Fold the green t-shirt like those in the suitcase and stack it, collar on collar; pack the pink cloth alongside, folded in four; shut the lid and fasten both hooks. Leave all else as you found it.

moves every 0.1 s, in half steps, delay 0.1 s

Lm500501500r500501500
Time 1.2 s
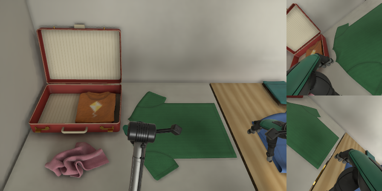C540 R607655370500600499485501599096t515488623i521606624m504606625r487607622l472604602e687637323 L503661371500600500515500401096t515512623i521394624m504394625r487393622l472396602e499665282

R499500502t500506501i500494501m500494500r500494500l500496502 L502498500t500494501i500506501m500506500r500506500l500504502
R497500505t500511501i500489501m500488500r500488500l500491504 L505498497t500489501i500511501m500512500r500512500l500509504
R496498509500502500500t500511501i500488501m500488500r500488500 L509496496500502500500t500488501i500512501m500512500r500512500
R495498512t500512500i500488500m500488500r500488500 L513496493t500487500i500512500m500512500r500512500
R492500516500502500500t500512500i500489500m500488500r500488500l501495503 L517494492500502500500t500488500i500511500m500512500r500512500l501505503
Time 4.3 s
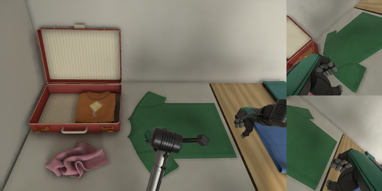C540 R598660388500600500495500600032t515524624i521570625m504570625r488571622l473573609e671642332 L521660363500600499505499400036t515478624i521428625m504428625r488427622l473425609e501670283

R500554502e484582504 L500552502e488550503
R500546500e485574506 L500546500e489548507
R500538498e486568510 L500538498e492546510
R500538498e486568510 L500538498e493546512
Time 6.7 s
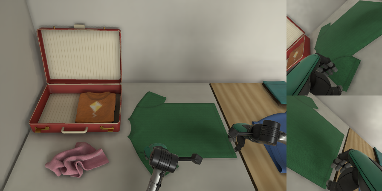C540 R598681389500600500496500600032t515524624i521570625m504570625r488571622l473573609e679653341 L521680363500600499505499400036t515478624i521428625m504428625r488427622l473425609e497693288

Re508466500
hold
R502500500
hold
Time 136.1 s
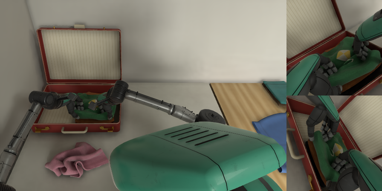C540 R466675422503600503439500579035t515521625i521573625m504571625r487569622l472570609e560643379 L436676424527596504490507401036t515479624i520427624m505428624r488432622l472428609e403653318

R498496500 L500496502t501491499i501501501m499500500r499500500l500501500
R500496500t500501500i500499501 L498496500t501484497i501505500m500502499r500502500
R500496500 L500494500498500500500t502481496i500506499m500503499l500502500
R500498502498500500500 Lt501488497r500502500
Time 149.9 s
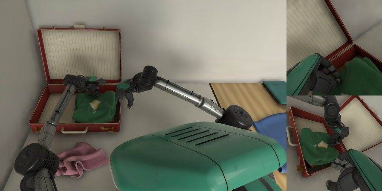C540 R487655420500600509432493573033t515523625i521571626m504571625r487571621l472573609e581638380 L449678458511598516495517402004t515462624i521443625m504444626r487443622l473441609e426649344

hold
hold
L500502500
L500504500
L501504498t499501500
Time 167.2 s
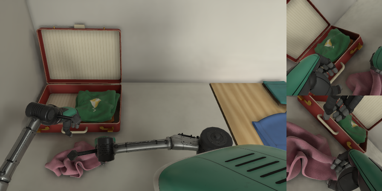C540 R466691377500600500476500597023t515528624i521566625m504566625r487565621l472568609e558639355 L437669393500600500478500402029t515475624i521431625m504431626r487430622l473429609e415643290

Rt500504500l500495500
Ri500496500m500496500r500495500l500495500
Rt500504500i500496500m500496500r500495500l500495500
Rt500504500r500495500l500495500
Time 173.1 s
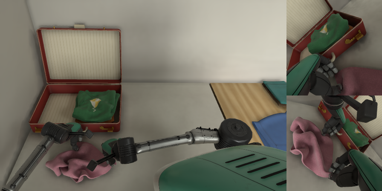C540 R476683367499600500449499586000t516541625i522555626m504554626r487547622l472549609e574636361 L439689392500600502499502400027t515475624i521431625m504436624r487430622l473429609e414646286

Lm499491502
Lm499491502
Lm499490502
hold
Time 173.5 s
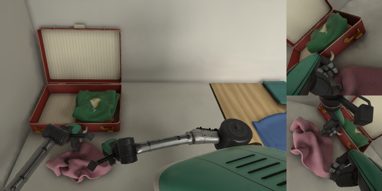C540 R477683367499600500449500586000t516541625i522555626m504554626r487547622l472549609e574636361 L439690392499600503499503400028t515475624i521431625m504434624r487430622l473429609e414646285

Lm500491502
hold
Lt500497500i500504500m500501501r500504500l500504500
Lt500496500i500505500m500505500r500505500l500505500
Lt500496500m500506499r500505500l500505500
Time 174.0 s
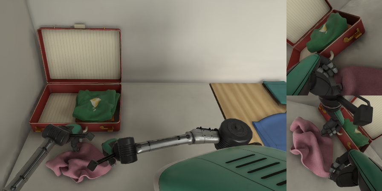C540 R477683367499600500449499586000t516541625i522555626m504554626r487547622l472549609e574636361 L439690392499600502499502400029t515475624i521432625m504430626r487431622l473429610e414646285

L498506500t500496500i500505500m500506499r500505500l500505500
Lt500496500i500505500m500505500r500505500l500506500
Lt500496500i500505500r500505500l500506500
Lt500496500i500505500m500504500r500505500l500506500
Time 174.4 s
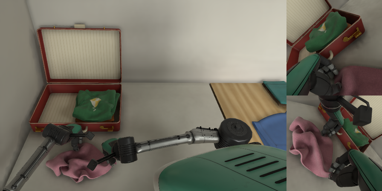C540 R477683368500600500450500586000t516541625i522555626m504554626r487547622l472549609e574636361 L439691392500600501499501400017t515471624i521438625m504439625r487438622l473436610e414646286

Lt500495500i500505500m500505500r500505500l500506500
Lt500495500i500505500m500505500r500505500l500506500
Lt500495500i500506500m500505500r500505500l500506500
Lt500494500i500506500m500505500r500505500l500506500
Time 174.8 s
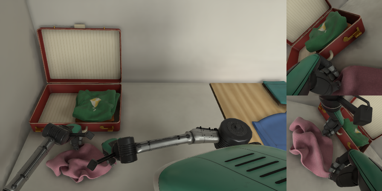C540 R477683368500600500449500586000t516541625i522555626m504554626r487547622l472549609e574636361 L439691392500600500499500400008t515467625i521443626m504444625r487444622l472444610e414646286

Lt500494500i500506499m500505500r500506500l500505499
Lt500493499i500507498m500505500r500506500
L500506500t500494498i500505498m500502499
Lt502479492i499513495m501505497
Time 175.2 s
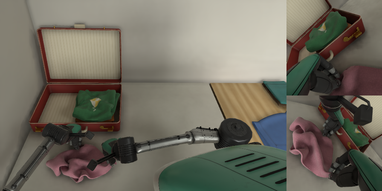C540 R477683368500600500449500586000t516541625i522555626m504554626r487547622l472549609e574636361 L439691392500600500499500400001t515464626i521447626m504449626r487451622l472451609e414646286

Lt504465484i497520492m501509495
Lt506458478i497524489m501511494
hold
L500504498
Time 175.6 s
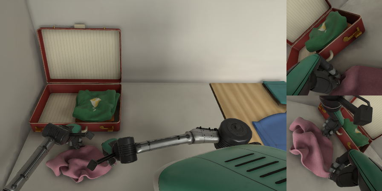C540 R476683368500600500449500586000t516541625i522555626m504554626r487547622l472549609e574636361 L439691392500600500499500400000t514462625i523449626m504450625r487453622l472451609e414646286

Li497524488m501511494
L499506496t507459478
hold
hold
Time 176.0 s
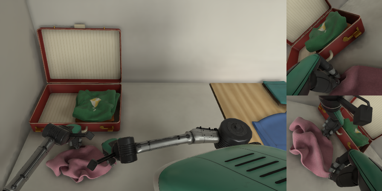C540 R476683368500600500449500586000t516541625i522555626m504554626r487547622l472549609e574636361 L439691392500600501499501400000t514461625i522448626m506450625r487453622l472451609e414646286

hold
L499504496
hold
L499506496
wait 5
R500496500500498500500 L499498496
R502490501500494500500 L501488496
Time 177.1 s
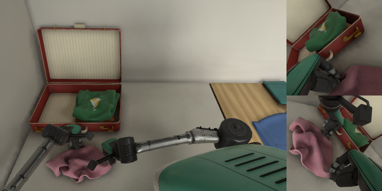C540 R477683368500600500449500586000t516541625i522555626m504554626r487547622l472549609e574636361 L439691391500600501499501400000t514461625i522448626m506450625r487453622l472451609e414646285

R507482502500492500500e513486503 L501476496
R509476502500490500500 L503464497
R510474500500488500500 L505458495
R511474502500490500500 L507458494500502500500
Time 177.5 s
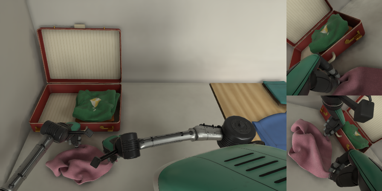C540 R478679368500600500444500583000t516542625i522555626m504554626r487547622l472549609e576634362 L439685391500600500499500400000t514461625i522448626m506450625r487453622l472451609e414645285

R513474501500490500500 L507460494500504500500
R513472501500490498500 L507460494500504500500
R515472501500490498500 L508460492500506500500
R515472501500490500500 L510460489500508500500e500488500
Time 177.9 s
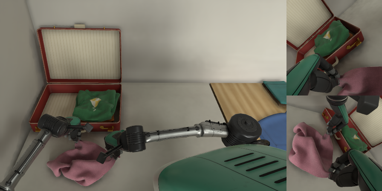C540 R480674368500600500438500578000t516542625i522555626m504554626r487547622l472549609e580632363 L441677389500600500496500400000t514461625i522448626m506450625r487453622l472451609e414644285

R515472503500492500500 L510460489500510500500e500486498
R515472501498494500500 L510462489500512500500
R512480499498494500500 L508472490498510500500
R510486500 L506480492498506500500
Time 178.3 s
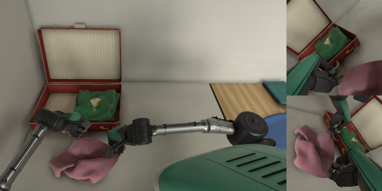C540 R484668369500600500434500575000t516542625i522555626m504554626r487547622l472549609e584630363 L443669387500600501489501401000t514461625i522448626m506450625r487453622l472451609e414641285

R504492501500498500500
R502496501 L502496500500502498500
hold
L500500500
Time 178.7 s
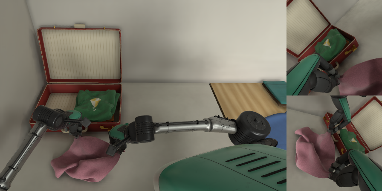C540 R484667369500600500433500574000t516542625i522555626m504554626r487547622l472549609e585629363 L444667387500600500487500401000t514461625i522448626m506450625r487453622l472451609e414641285

hold
hold
R502488500 L500488498
R502476501500498500500 L500476498
R505462505500496500500 L502462500
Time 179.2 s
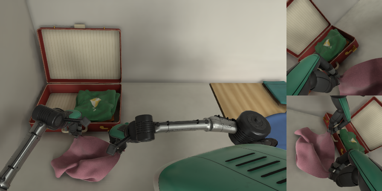C540 R485665369500600500432500574000t516542625i522555626m504554626r487547622l472549609e585629363 L443665387500600500487500401000t514461625i522448626m506450625r487453622l472451609e414641286

R510454506500496500500 L506452501
R514444509500494500500 L508442500
R519436510500494500500 L513436501
R524428515500492500500e520470497 L517430502
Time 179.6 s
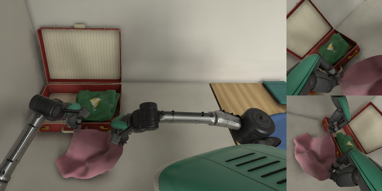C540 R487655371500600500430500571000t516542625i522555626m504554626r487547622l472549609e587626363 L445655387500600500487500401000t514461625i522448626m506450625r487453622l472451609e414640289

R529426520500492500500e522468497 L521428501e509484539
R534432523500490500500 L525432502
R539438524500490500500 L530438503
R543452525500488498500 L532452507
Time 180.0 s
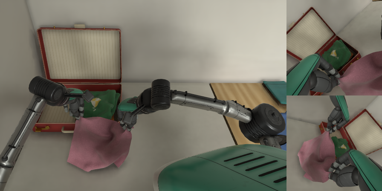C540 R493640375499600500425500566000t516542625i522555626m504554626r487547622l472549609e592620363 L449640388500600500487500401000t514461625i522448626m506450625r487453622l472451609e416637297

R547460526500488498500 L537460508
R555466530500488500500 L546468510
R563470532500486500500 L556470511500498502500
R572472536500486500500 L565472515
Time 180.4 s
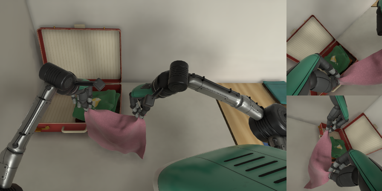C540 R504632382500600500420500560000t516542624i522555626m504554625r487547622l472549609e599619362 L458632390500600500487500401000t514461625i522448626m506450625r487453622l472451609e420635306

R577474537500486500500t504538478e556504493 L571474520500498500500
R580480540500486500500 L571480522
R578484543500486500500 L572484524500498500500
R573490546500486498500 L568492525500496500500
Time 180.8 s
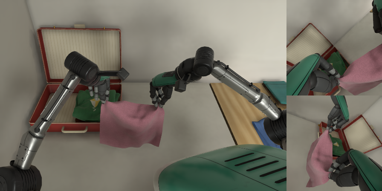C540 R520627390499600500414499551000t516542624i522556626m504554625r487547622l472549609e611621361 L473627394500600500489500401000t514461625i522448626m506450625r487453622l472451609e427631317

R565494548500488498500 L564494528
R561498555500490500500 L560498537502496500500
R560500562500492500500 L559500548502496500500e544480539
R560500568500492500500 L558500560500496500500
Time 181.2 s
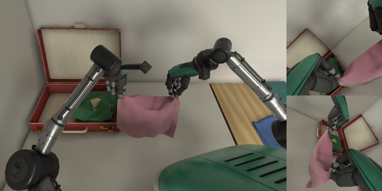C540 R534626401500600500410500543000t517542624i522556626m504554625r487547622l472549609e617624360 L487626401500600500492500400000t514461625i522448626m506450625r487453622l472451609e435628327

R557500573500492500500 L555500567500496500500
R549502575500494498500 L549502568502496500500
R542502572500494498500 L543502568502496500500
R534502566502494500500 L534502564
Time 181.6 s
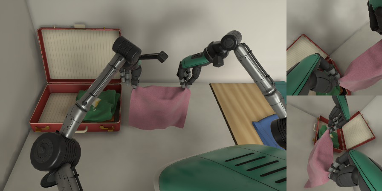C540 R546627417500600499408500538000t517542624i522556626m504554625r487547622l472549609e617625360 L498626416500600499494499400000t514461625i522448626m506450625r487453622l472451609e448624336

R529504559502496500500 L529504559
R523508552502496500500 L522508550
R515510546 L517512543
R511510536502498500500 L511512536
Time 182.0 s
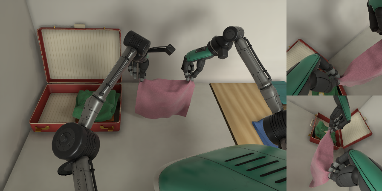C540 R552628430500600500406500535000t517542624i522556626m504553625r487547622l472549609e610622362 L504628428500600499495499400000t514461625i522448626m506450625r487453622l472451609e460621341

R507510529 L507510529
R505508521500498500500 L505506521
R501506514 L502504516
R502502508 L502502508
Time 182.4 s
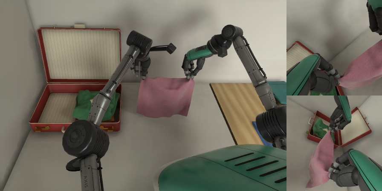C540 R553630436500600499406500534000t517542624i522556626m504553625r487547622l472549609e604620362 L505630434500600500495500400000t514461625i522448626m506450625r487453622l472451609e466621343

hold
R500498498502500500500
R500498498
hold
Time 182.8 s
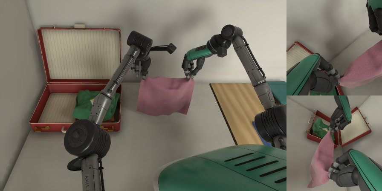C540 R553631436500600500406500533000t517542624i522556626m504553625r487547622l473549609e603620362 L505630434500600500495500400000t514461625i522448626m506450625r487453622l472451609e467620344

hold
hold
hold
hold
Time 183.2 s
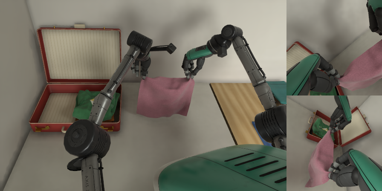C540 R553631436500600500406500534000t517542624i522556626m504553625r487547622l472549609e603620362 L505630434500600500495500400000t514461625i522448626m506450625r487453622l472451609e467621344

hold
hold
hold
hold
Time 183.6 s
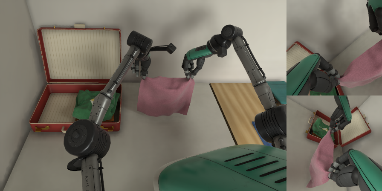C540 R553631436500600500406500534000t517542624i522556626m504553625r487547622l472549609e603620362 L505630434500600500495500400000t514461625i522448626m506450625r487453622l472451609e467621344

hold
R501504496 L499504496
R502510491 L498512490500504500500
R503520487e533516500 L497520486500506500500
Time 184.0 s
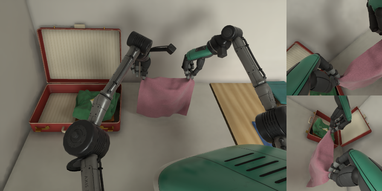C540 R553631436500600500406500534000t517542624i522556626m504553625r487547622l472549609e604620362 L505631434500600500495500400000t514461625i522448626m506450625r487453622l472451609e467621344

R504526481e543524498 L498524482500506500500
R504528474 L498528474500504500500
R505530468 L498530466500504500500
R505528460 L500530459e457522486
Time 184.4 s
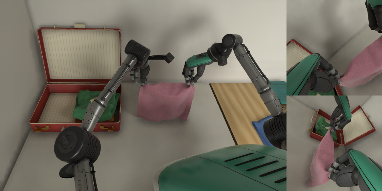C540 R554637431500600501406500534000t517542624i522556626m504554625r487547622l472549609e612626362 L505637429500600501491501400000t514461625i522448626m506450625r487453622l472451609e460626342

R503528454 L501528454
R501526452 L501526452
R501528452 L501528452
R501530452 L501528454
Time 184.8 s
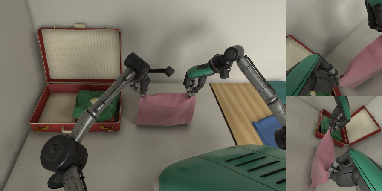C540 R555643422500600501406500534000t517542624i522556626m504554625r487547622l472549609e623633359 L505643420500600501490501400000t514461625i522448626m506450625r487453622l472451609e451631339

R501530454 L501530454
R501528454 L501530454
R503528454 L501530454498500500500
R501530454 L501530454
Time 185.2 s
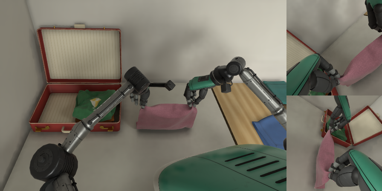C540 R555650412500600501406500534000t517542624i522556626m504554625r487547622l473549609e631638355 L505650410500600501490501400000t514461625i522448626m506450625r487453622l472451609e444636335

R501530454 L501528454
R501530454e532510478 L501530454e474510479
R501528454 L501530454
R501528454 L501530454
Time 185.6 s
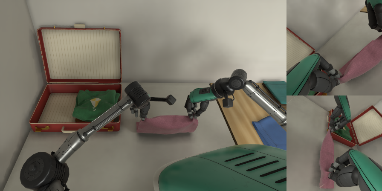C540 R555656402500600501406500534000t517542624i522556626m504554625r487547622l472549609e638642351 L506656400500600501490501400000t514461625i522448626m506450625r487453622l472451609e439640331

R502530456 L502528456
R502530458 L502528458
R503528460 L500528459
R502522465 L499524463
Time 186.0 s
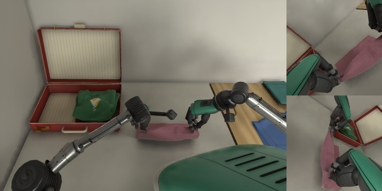C540 R556663393500600501406500534000t517542624i522556626m504554625r487547622l472549609e644644346 L506662391500600501490501401000t514461625i522448626m506450625r487453622l472451609e434643326

R501518469 L501518471
R501514477 L501514479
R501510485 L500510484
L500504492
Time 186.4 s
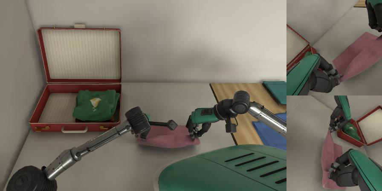C540 R556666387500600500406500534000t517542624i522556626m504554625r487547622l472549609e648646342 L506666385500600500490500401000t514461625i522448626m506450625r487453622l472451609e432645323

hold
R500500498
hold
R500500500
R501498506 L499500504
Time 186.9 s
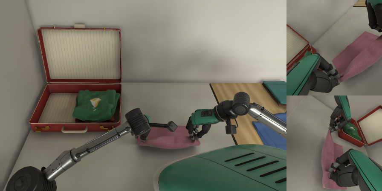C540 R556667386500600500406500533000t517542624i522556626m504554625r487547622l472549609e648646342 L506667384500600500490500401000t514461625i522448626m506450625r487453622l472451609e431646323

R499500513 L498500511500498500500
R498500519500498500500 L498502519
R498502525 L498502525500498500500
R497504532500496500500 L497504532500496500500
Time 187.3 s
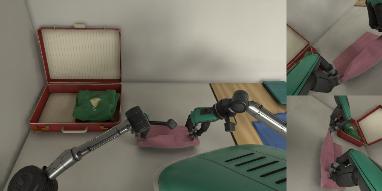C540 R556667390500600500406500533000t517542624i522556626m504554625r487547622l472549609e647646343 L506667387500600500491500400000t514461625i522448626m506450625r487453622l472451609e432646324

R497508538 L498506535500496500500
R497510540500496500500 L498508535500496500500
R497510538500496500500e485498514 L496510536
R496512536502494500500 L496514536502496500500
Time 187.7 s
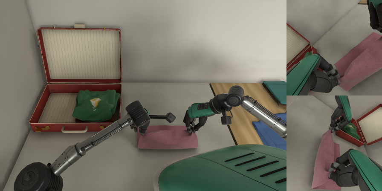C540 R555669398500600499405500530000t517542624i522556626m504553625r487547622l472549609e643647346 L506669395500600500494500400000t514461625i522448626m506450625r487453622l472451609e435646326

R496514536502494500500 L496516534502494500500e508500508
R496520536500494500500 L497520532
R496522536500494500500 L497520532500496500500
R497522532502494500500 L497524532500496500500
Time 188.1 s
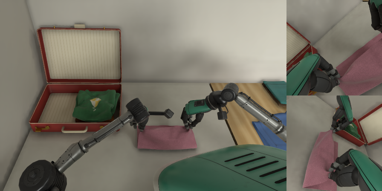C540 R554673405500600500403500526000t517542624i522556626m504553625r487547622l472549609e639648349 L505673402500600500497500400000t514461625i522448626m506450625r487453622l472451609e437647328

R497522530502496500500 L497524530500494500500
R496524528500496500500 L498526525
R498528527500496500500 L497526523502496500500
R500530525 L497530523502496500500
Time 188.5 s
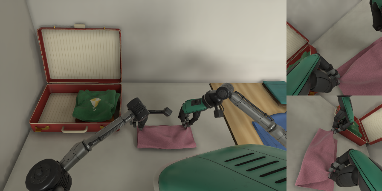C540 R553678412500600500403500522000t517542624i522556626m504553625r487547622l472549609e635650352 L504678408500600499500499400000t514461625i522448626m506450625r487453622l472451609e439649330

R499530521502498500500 L497530521500494500500
R498528519502496500500 L498528517
R499526515 L499524513502496500500
R498520511 L500520508
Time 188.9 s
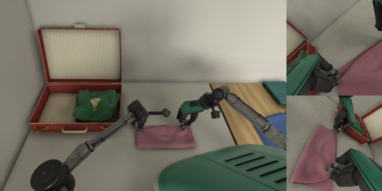C540 R553684417500600500402500520000t517542624i522556626m504553625r487547622l472549609e632652353 L504685413500600500503500400000t514461625i522448626m506450625r487453622l472451609e441651331

R499514506 L499512506
R501506504 L499506502
R500502500 L500502500
hold
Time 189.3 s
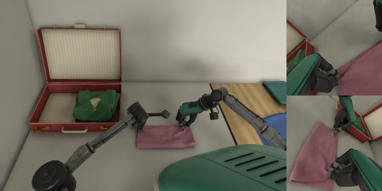C540 R553687418500600500402500520000t517542624i522556626m504553625r487547622l472549609e630653354 L503687414500600500504500400000t514461625i522448626m506450625r487453622l472451609e442653331

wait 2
R500500500 L500500502
R502504501 L499504504
R502506501 L499506506
L499506506
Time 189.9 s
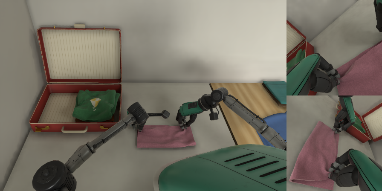C540 R553688418500600500402500520000t517542624i522556626m504553625r487547622l472549609e630654354 L503688414500600500504500400000t514461625i522448626m506450625r487453622l472451609e442653331

R500502500
hold
L500500500
hold
Rt504537478 Lt506461478m499511494
R502498500t502526487i497485493m501495497r500506501l499505501 L500500502t504472486i498515493m498505496r500495500l499495501
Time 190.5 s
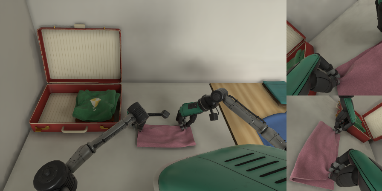C540 R553688418500600500402500520000t517542624i522556626m504553625r487547622l472549609e630654354 L503688415500600500504500400000t514461625i522448626m506450625r487453622l472451609e443653332

R504498499t499502497i498501498m500507499r499514501l498513501 L499498504t502496497i499497499m498492500r500487501l498487502
R506500499t498484500i499513500m500515500r500523502l499523501 L499498504t501513500i499485500m498485500r500479500l500481501
R506500499t499480500i500513499m500515500r500516499l500517500 L501498504t501516500i499483499m499486500r500482501
R506500499t499480501i501512500m500512501r501510499l501509499 L501500504t501518500i499484498m499486500r500489499l501493499
